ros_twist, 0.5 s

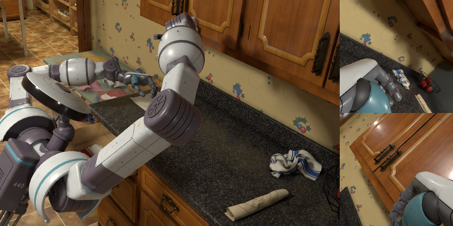R 722 -31 1453, 55 18 -81, 60 59 54, 0, tips 20 51 153, 30 65 155, 6 64 154. L 690 234 1131, -25 -93 -28, -97 26 0, 24, tips 21 -36 153, 30 -81 154, 6 -80 154. Base. Camera -305 -1171 1957, 56 68 -47, 79 -60 6

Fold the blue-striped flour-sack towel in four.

right_twist: {linear: {x: 0.000, y: 0.000, z: 0.000}, angular: {x: 0.00, y: 0.00, z: 0.00}}
right_gripper: {position: 0.000}
right_thumb: {thumb_x: 0.000, thumb_y: 0.000, thumb_z: 0.000}
right_index: {index_x: 0.000, index_y: 0.000, index_z: 0.000}
right_middle: {middle_x: 0.000, middle_y: 0.000, middle_z: 0.000}
left_twist: {linear: {x: 0.000, y: 0.000, z: 0.000}, angular: {x: 0.00, y: 0.00, z: 0.00}}
left_gripper: {position: 0.025}
left_thumb: {thumb_x: 0.000, thumb_y: 0.000, thumb_z: 0.000}
left_index: {index_x: 0.000, index_y: 0.000, index_z: 0.000}
left_middle: {middle_x: 0.000, middle_y: 0.000, middle_z: 0.000}
cmd_vel: {linear: {x: 0.002, y: 0.000}, angular: {z: -0.001}}
